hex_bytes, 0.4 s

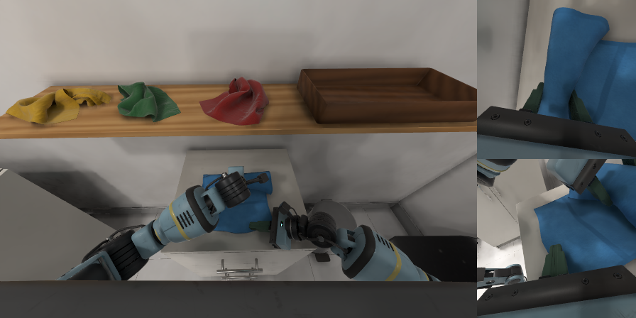R 51 555 186, -83 52 21, 25 1 97, 0. L 3 513 340, 8 77 63, 3 63 -77, 45. Base. Head 0 49. Camera 1323, 0 75 66, 100 0 0

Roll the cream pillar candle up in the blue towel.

800800800800800800F5F7ED80687BB0E804852A28800800800800800
